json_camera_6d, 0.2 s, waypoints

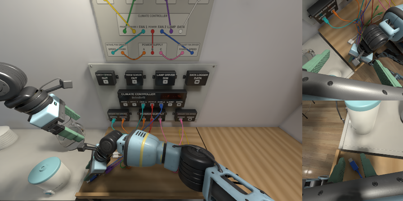R -281 323 453, -61 76 24, -34 -52 78, 38. L -267 93 363, 30 65 70, 58 46 -67, 110. Base. Head 0 34. Camera 580, 0 -83 -55
{"right": {"position": [-0.281, 0.323, 0.453], "rotation": [-0.717, -0.394, -0.575, -0.342, -0.520, 0.783], "gripper": 0.038}, "left": {"position": [-0.267, 0.093, 0.363], "rotation": [0.758, -0.606, 0.241, 0.580, 0.457, -0.674], "gripper": 0.110}, "base": [0.000, 0.000, 0.000], "head": [0.002, 0.587]}

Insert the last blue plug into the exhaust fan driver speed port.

{"right": {"position": [-0.278, 0.336, 0.462], "rotation": [-0.702, -0.410, -0.582, -0.342, -0.523, 0.781], "gripper": 0.038}, "left": {"position": [-0.267, 0.093, 0.363], "rotation": [0.758, -0.606, 0.241, 0.580, 0.457, -0.674], "gripper": 0.110}, "base": [0.000, 0.000, 0.000], "head": [0.002, 0.586]}
